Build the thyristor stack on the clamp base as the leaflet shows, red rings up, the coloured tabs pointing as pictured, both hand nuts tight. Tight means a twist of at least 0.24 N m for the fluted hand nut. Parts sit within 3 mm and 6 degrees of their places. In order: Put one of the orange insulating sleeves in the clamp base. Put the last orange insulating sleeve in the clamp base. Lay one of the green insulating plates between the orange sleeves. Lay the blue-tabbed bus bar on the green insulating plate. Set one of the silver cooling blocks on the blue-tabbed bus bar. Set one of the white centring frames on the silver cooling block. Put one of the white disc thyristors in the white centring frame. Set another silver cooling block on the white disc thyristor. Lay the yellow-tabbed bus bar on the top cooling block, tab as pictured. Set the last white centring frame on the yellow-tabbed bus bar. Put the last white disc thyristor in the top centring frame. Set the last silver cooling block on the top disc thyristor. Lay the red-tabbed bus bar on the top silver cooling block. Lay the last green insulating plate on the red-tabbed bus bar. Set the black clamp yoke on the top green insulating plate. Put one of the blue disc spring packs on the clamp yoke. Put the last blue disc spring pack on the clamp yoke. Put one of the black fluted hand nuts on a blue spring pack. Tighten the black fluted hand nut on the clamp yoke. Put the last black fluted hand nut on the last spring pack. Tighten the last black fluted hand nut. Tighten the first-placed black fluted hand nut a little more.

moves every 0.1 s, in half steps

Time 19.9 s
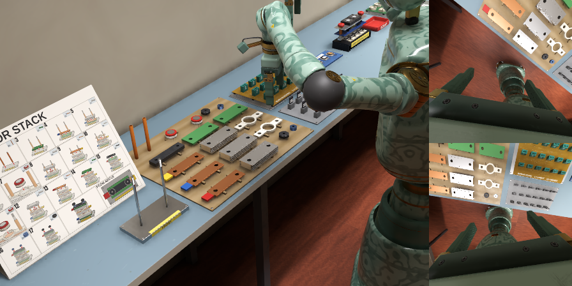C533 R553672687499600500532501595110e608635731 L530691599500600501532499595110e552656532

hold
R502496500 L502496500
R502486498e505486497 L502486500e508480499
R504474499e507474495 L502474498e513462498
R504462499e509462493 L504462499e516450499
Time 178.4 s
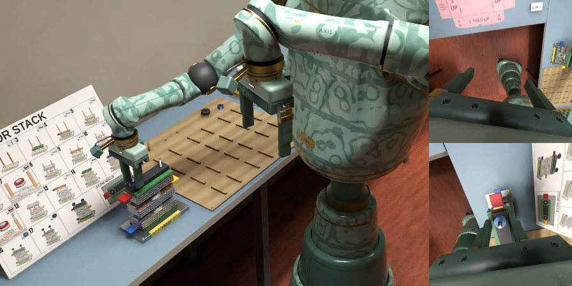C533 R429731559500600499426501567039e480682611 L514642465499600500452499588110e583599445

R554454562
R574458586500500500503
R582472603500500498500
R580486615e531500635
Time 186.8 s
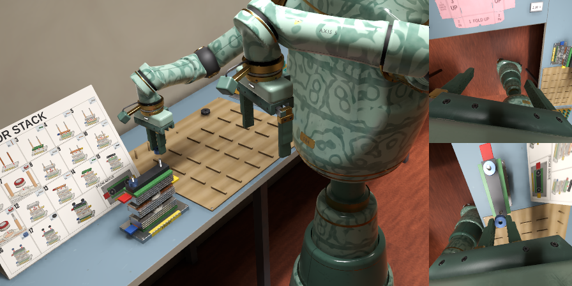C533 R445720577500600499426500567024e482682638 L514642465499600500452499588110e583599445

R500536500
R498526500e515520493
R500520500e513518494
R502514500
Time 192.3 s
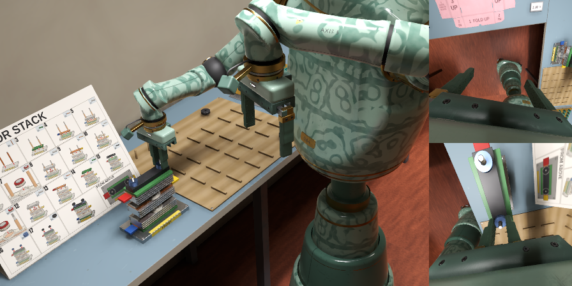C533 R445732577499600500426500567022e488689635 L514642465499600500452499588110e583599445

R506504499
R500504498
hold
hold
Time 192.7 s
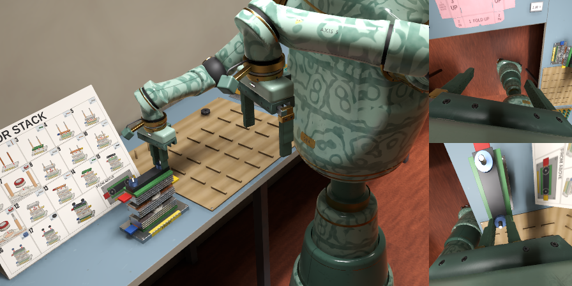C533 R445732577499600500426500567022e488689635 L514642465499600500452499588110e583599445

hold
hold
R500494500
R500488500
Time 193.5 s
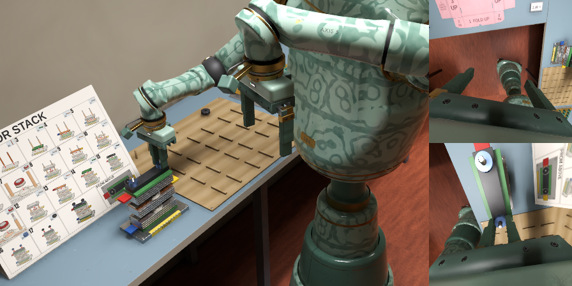C533 R445731577500600500426500567022e488689635 L514642465499600500452499588110e583599445

hold
R504504499
R508504499
R505504505
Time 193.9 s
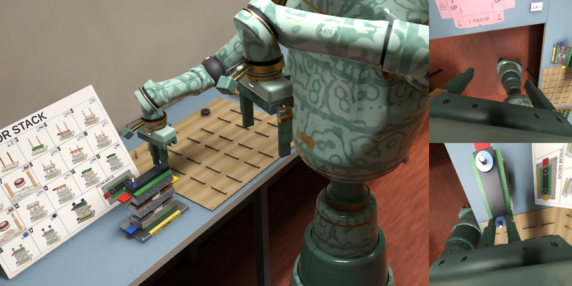C533 R445731577499600499426500567022e488689636 L513642465499600500452499588110e583599445

R499504506
R498504500
R500502490
R501500494
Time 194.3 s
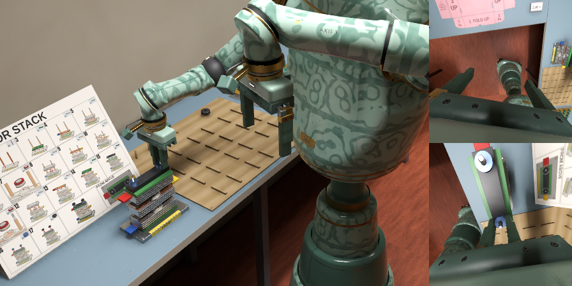C533 R445732577500600500426499567022e488689635 L514642465499600500452499588110e583599445

R500500498
R500500500
hold
hold
hold
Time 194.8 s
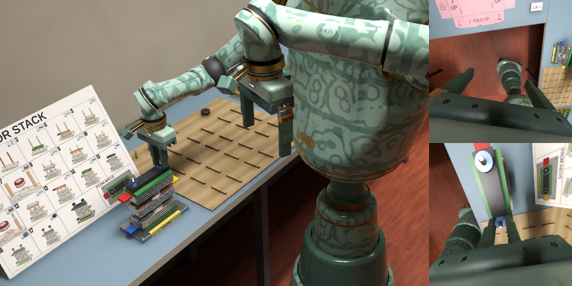C533 R445732577500600500426500567022e488689635 L514642465499600500452499588110e583599445

R500500500500500500517
hold
hold
hold
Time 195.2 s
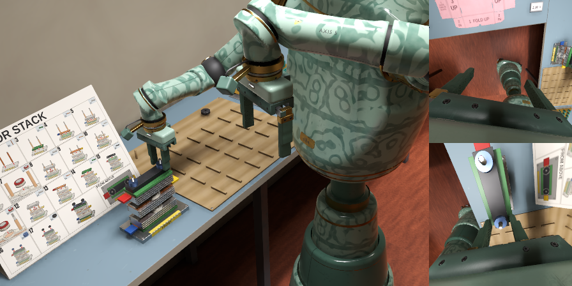C533 R445732577500600500426500567039e488689635 L514642465499600500452499588110e583599445

R512492512500500500503
R529480533
R551482559500500500506e524496573
R571496581e542496597
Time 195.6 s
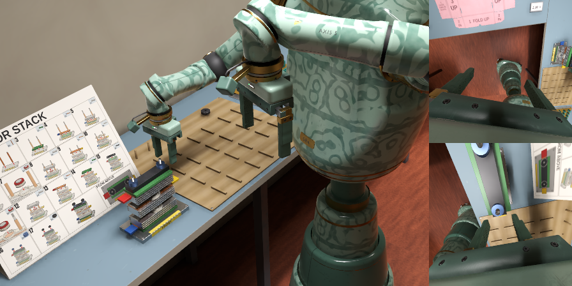C533 R451729584499600500426500567048e490688644 L514642465499600501452499588110e583599445

R586510592498500498504e556490609
R591518595e568482611
R592524593e575476604
R592528589502502498500e581468597
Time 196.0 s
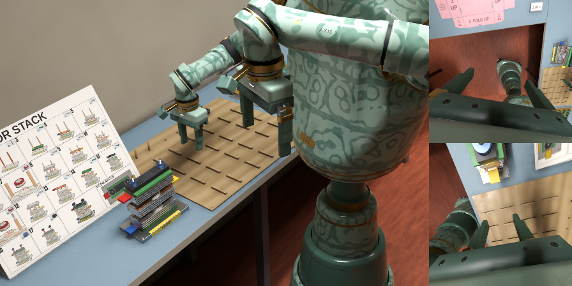C533 R469732603499600499426500567052e504685667 L514642465499600501452499588110e583599445

R593534585502504498500e584464588
R595536583500504498500e592458581
R595538583500504498500e601456572
R593538583500504500500e612456558
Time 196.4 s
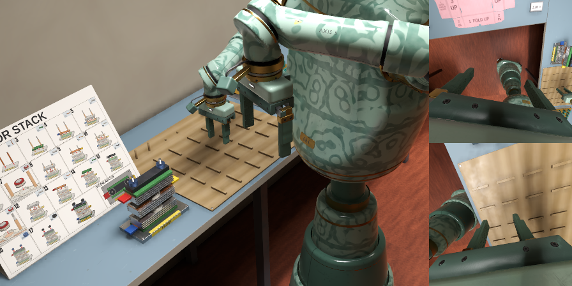C533 R489740620499600499428500570052e524677684 L514642465499600501452499588110e583599445

R594540581500504500500e620458543
R596540581e623456529
R596540581502504498500e625452519
R593538583e633456503
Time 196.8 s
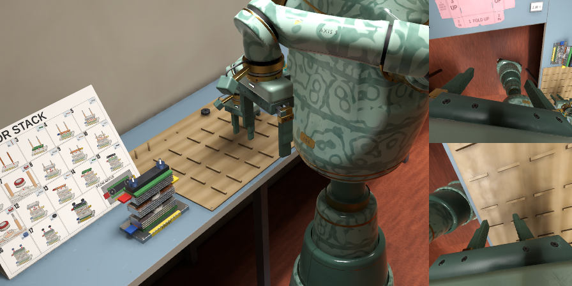C533 R506747635499600499429500571052e551667691 L514642465499600501452499588110e583599445

R588536578500504500500e669484462
R581534573500504500500e692518411
R579534570502504500500e682530377
R585536571502504500500e645524367
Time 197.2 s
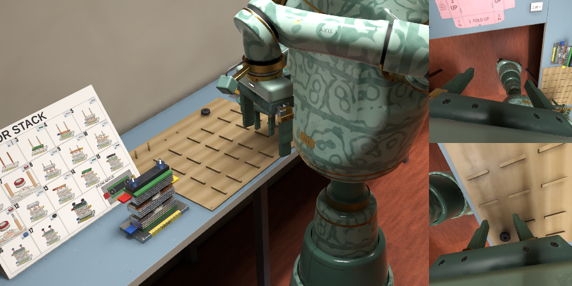C533 R526756654500600499432500573052e587667675 L514642465499600500452499588110e583599445

R583538569502504500500e603512384
R567530556500504500500e561506419
R544522538e531506452
R521512518e514504476
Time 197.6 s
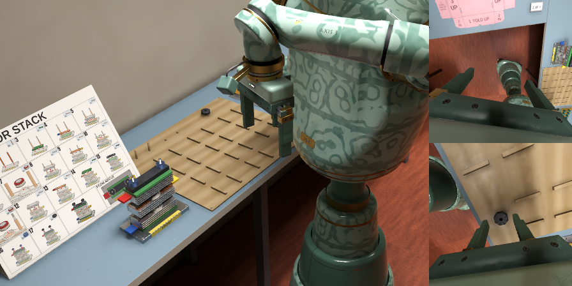C533 R541762666500600500434500575052e602668657 L514642465499600500452499588110e583599445

Re503502492
hold
hold
hold
hold
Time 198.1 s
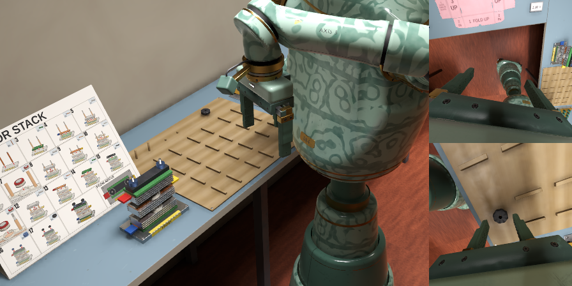C533 R542762666500600500434500575052e602668656 L514642465499600500452499588110e583599445

hold
R498500500
hold
hold
R500504500
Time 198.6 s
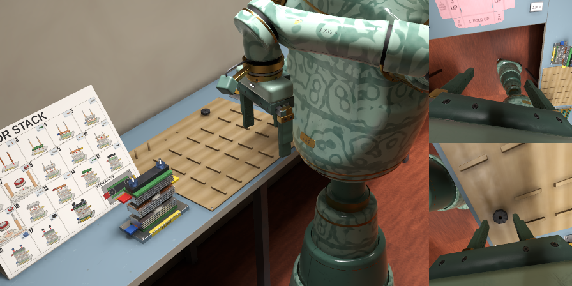C533 R542763666500600500434500575052e602669656 L514642465499600500452499588110e583599445

R500522500e499524480
R502538500502500500497e496542463
R502538500e494540464
R500528500e494528475
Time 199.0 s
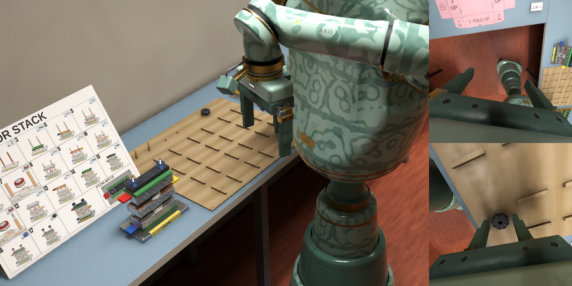C533 R542769666500600500434500575049e601675651 L514642465499600500452499588110e583599445

R500516500e496516485
Re499506494
hold
R500498500500500500460
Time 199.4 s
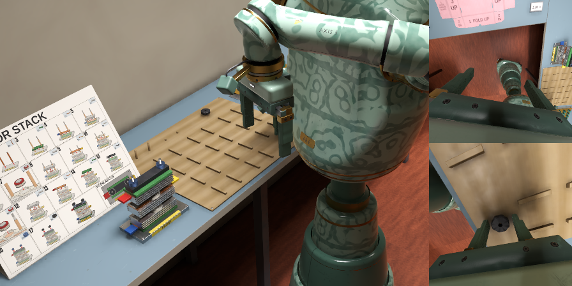C533 R542771666500600500434499575045e601677649 L514642465499600500452499588110e583599445

R500500500500500500460
R500500502500500500468
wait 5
R502500500
hold
hold
hold
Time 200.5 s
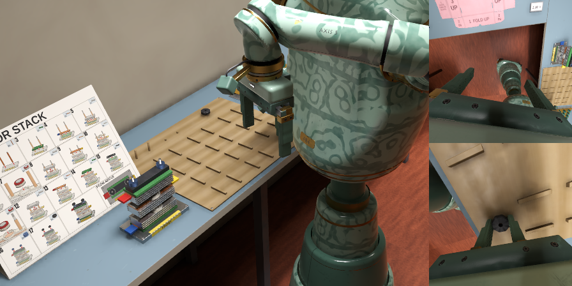C533 R542771667500600500434499575033e601677649 L514642465499600500452499588110e583599445

R477474478500478500500e500510486
R451448453500454500500e496520477
R427440431500432500500e481530493
R415446416498418500500e459532525
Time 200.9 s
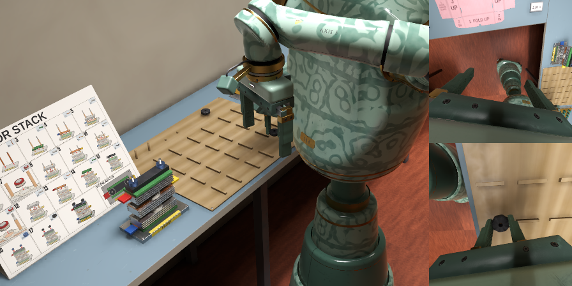C533 R531761656500600500411500546033e599680647 L514642465499600500452499588110e583599445

R408448409498410500500e439536550
R408450409500410502500e419540559
R410450411500412502500e399548556
R410450409498412500500e370546561
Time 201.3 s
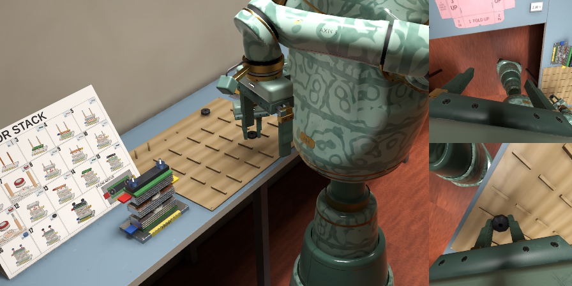C533 R511751637499600500402499482033e583689658 L514642465499600500452499588110e583599445

R408450409498410500500
R408450411498410500500
R410450411498410500500e323532512
R410450411498412500500e323520492
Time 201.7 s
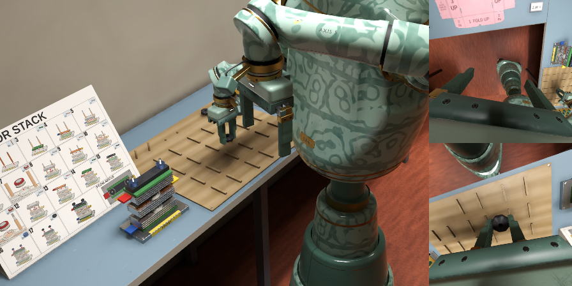C533 R491740618500600500434499425033e549697666 L514642465499600500452499588110e583599445

R408450411500412500500e324504476
R406450411498412500500e323480469
R406450409498410500500e335468455
R408448409498412500500e354460442
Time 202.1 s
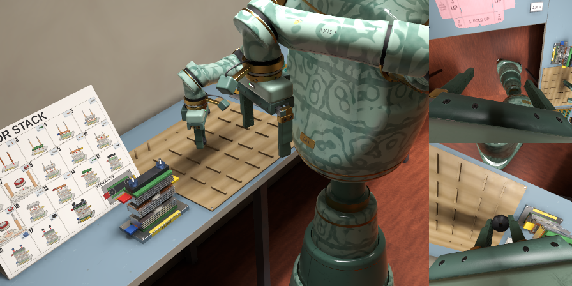C533 R471730599500600500494500400033e511694661 L514642465499600500452499588110e583599445

R408448409496412499500e372456429
R406448407496412499500e390456418
R407452405496412499500e408458407
R405454404498414500500e423462395
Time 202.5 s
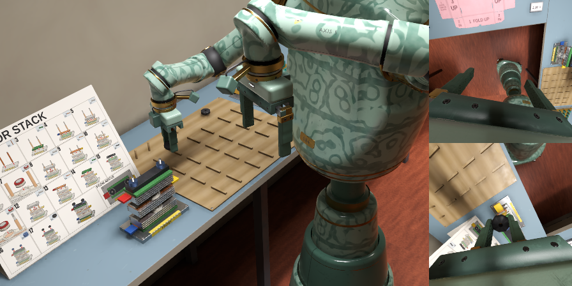C533 R451720581501600500555500417033e487685644 L514642465499600500452499588110e583599445

R403466402498418500500e438466386
R402476400496424501500e457470373
R412486408496436501500e475476374
R430492425498452502500
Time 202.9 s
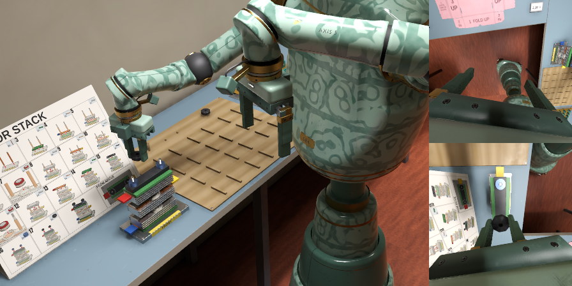C533 R432715562502600500589498454033e477678619 L514642465499600500452499588110e583599445

R461498455498472502500
hold
R501502496498498502500
R502500498
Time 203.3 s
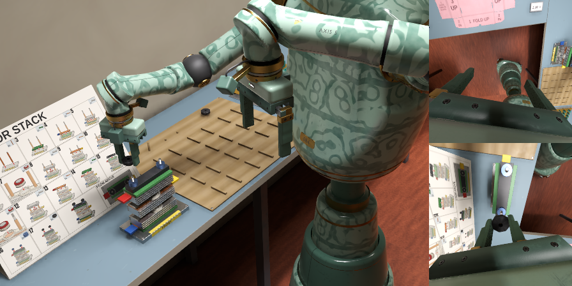C533 R428715559501600500593499462033e476676611 L514642465499600500452499588110e583599445

hold
Re495492505
Re490484512
Re487480514
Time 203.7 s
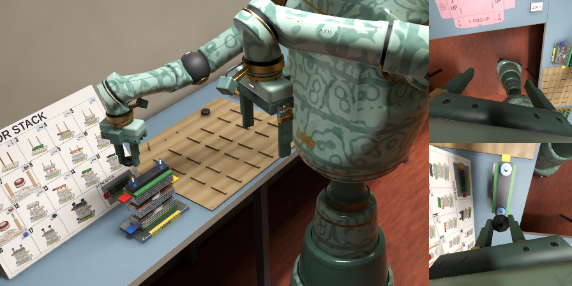C533 R428715558501600500593499462033e475674612 L514642465499600500452499588110e583599445

hold
R500500502
hold
hold
hold
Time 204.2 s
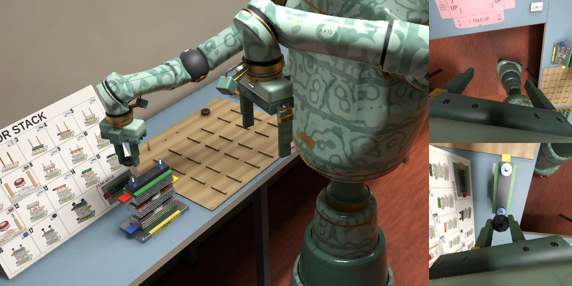C533 R428715558501600499593499462033e474673613 L514642465499600500452499588110e583599445

R502520500
R502540498
R502544498
R502534498
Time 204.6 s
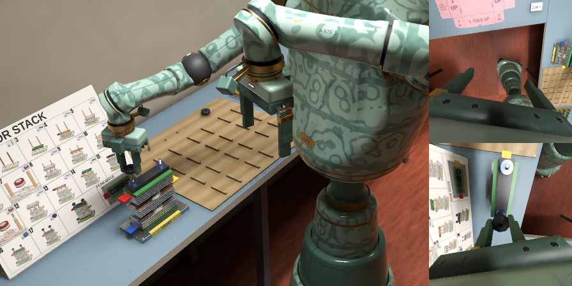C533 R428722558501600500593499462033e475675613 L514642465499600500452499588110e583599445

R502526500
R502518500
R500510500
R500502500
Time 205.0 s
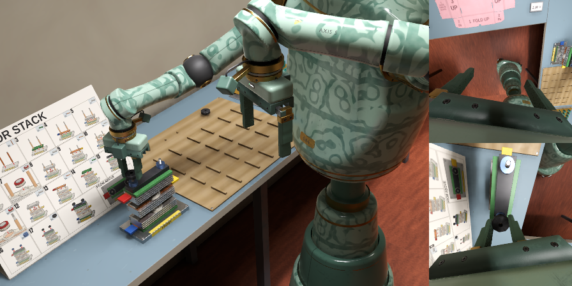C533 R428726558501600500592499462033e476677612 L514642465499600500452499588110e583599445

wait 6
R502498500
hold
hold
hold
R500506500
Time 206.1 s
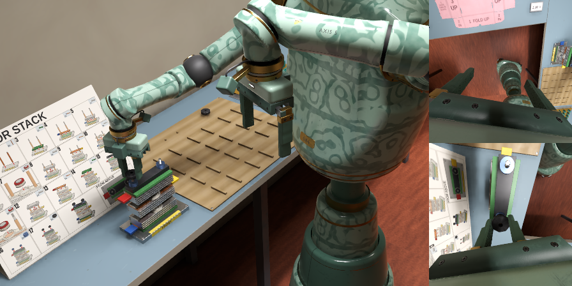C533 R429726558501600499592499462033e476677612 L514642465499600500452499588110e583599445

R500512500500508500500
R502510500500548500500
R502504500500590502500
R502502500500612502500
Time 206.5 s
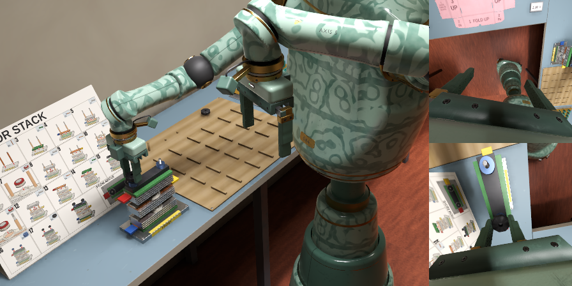C533 R429728558501600499568499427033e477677612 L514642465499600500452499588110e583599445

R502502500500618502500
R500502500500618502500
R500502500500616502500
R500502500499618504500
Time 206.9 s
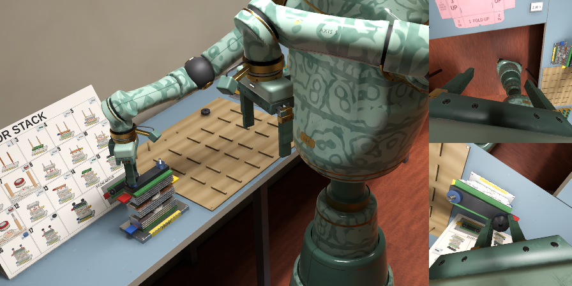C533 R429728558501600499489499401033e477678611 L514642465499600500452499588110e583599445

R500500500501618504500
R500500500502618502500
R500500500500618502500
R500500500502618502500
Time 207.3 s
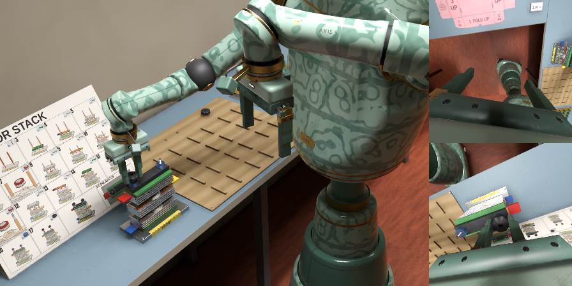C533 R429728557500600499417499444033e478679611 L514642465499600500452499588110e583599445

R500500502502616502500
R500500502502616502500e508510489
R500500502502618502500
R500500502502618502500
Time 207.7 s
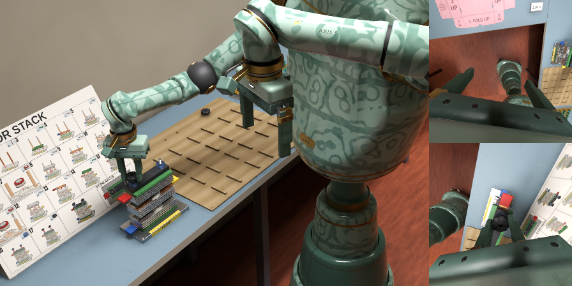C533 R428728557500600500403500525033e479681609 L514642465499600500452499588110e583599445

R500500502502616502500
R500500502502616502500
R500500502502618502500
R500500502502618502500
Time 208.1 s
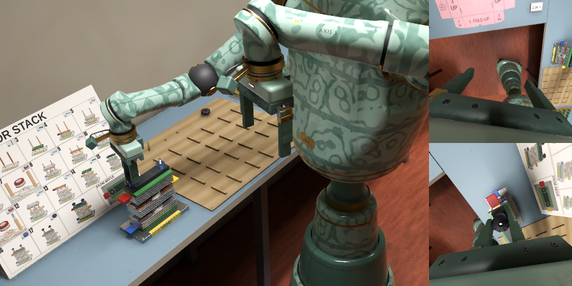C533 R428728558501600500456500590033e480681607 L514642465499600500452499588110e583599445

R500500502502618502500
R502500502502618502500
R502500502502618502500
R502498502502616500500
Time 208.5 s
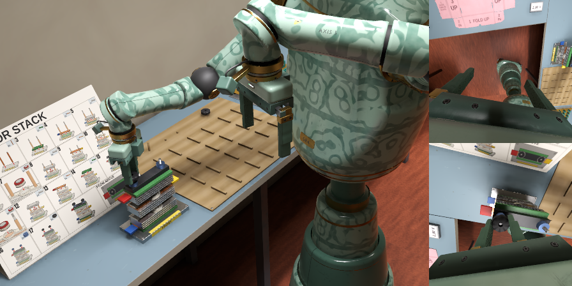C533 R428728558501600500539500592033e482683605 L514642465499600500452499588110e583599445

R502498502502616500500
R502498500502614500500
R502498500502610500500
R502498500502570500500
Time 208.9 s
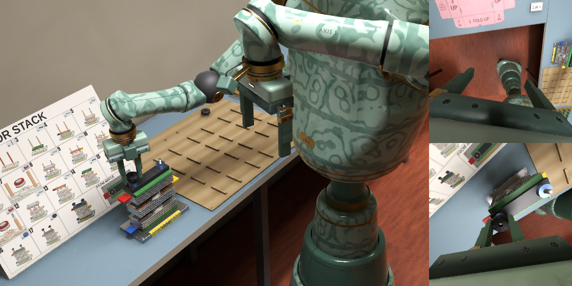C533 R428728558501600499593499536033e484685602 L514642465499600500452499588110e583599445

R500498500502526500500
hold
hold
R502498500502452500515
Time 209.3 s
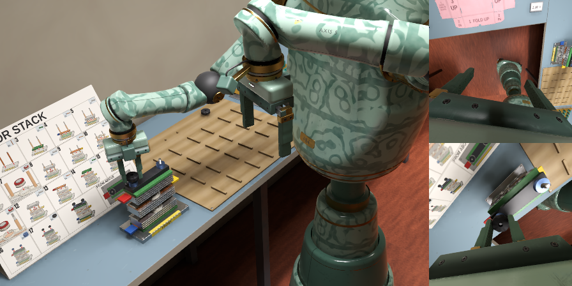C533 R428728558501600499594499535033e485685602 L514642465499600500452499588110e583599445

R504498501502406500500
R504498501502386500500
R502500500502386498500
R500500502502386498500
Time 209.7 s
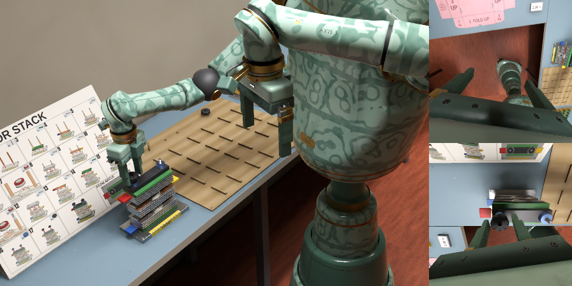C533 R429728558501600501538499592048e483684604 L514642465499600500452499588110e583599445

R500500502500384498500
R500498500500384500500
R502498500500384500500
R502500500500384498500
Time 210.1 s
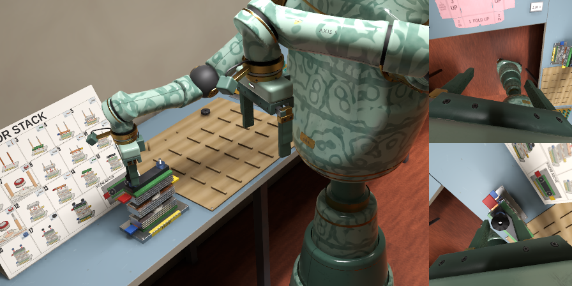C533 R429728558500600501455499590048e481683607 L514642465499600500452499588110e583599445

R500500502500384498500
R500500500500386498500
R500498500500384500500
R500498500500384500500
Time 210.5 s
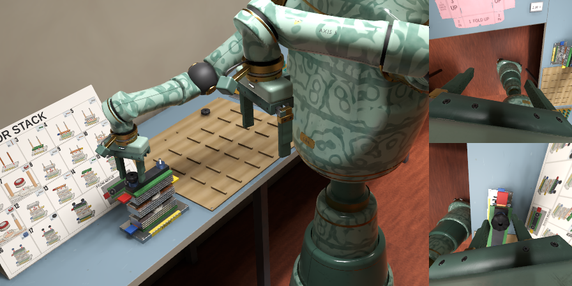C533 R428728558499600501404499527048e480681609 L514642465499600500452499588110e583599445

R502498500500384500500
R500500500500384500500
R500500502500384500500
R500500500500384498500
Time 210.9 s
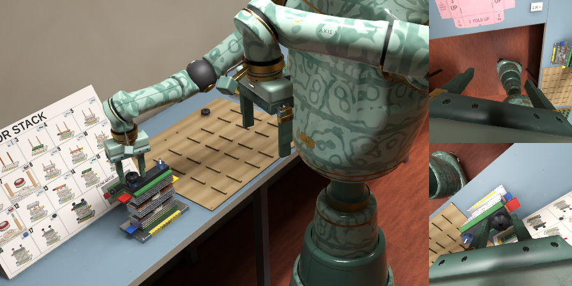C533 R428728558499600499416499445048e479680611 L514642465499600500452499588110e583599445

R502500500502384498500
R502498500500384500500
R502498500500384500500
R500498500500384500500
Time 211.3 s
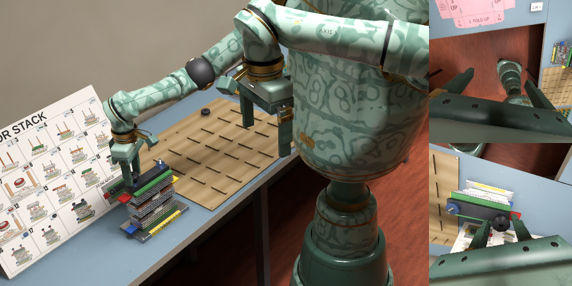C533 R429728558499600499485499401048e478679612 L514642465499600500452499588110e583599445

R500500502500384498500
R500500502500384498500
R502500500500384500500
R502498498500384500500
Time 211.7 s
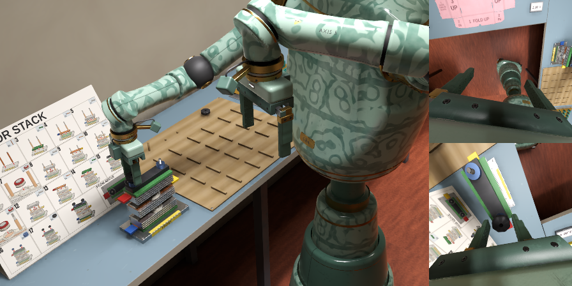C533 R429728558500600499565499424048e477678613 L514642465499600500452499588110e583599445

R502498500500392500500
R500498502500432498500
R500500500500480500460
R500500500500544500460
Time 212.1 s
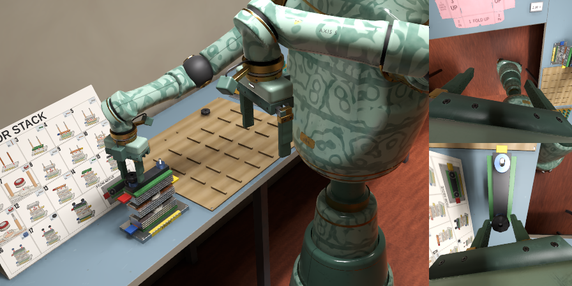C533 R429728558500600499587499451034e476677612 L514642465499600500452499588110e583599445

R502500500500592500460
R502498500500614502490
R500498500500618502490e507510497
R500498500498618502490
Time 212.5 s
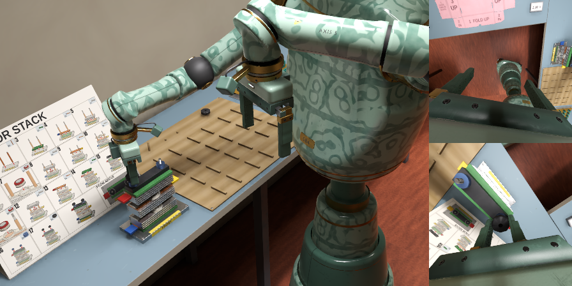C533 R429728558500600499524499403034e477678612 L514642465499600500452499588110e583599445

R500498502500618502500
R500498502500618502500
R500498502500618502500
R500498502500618502500
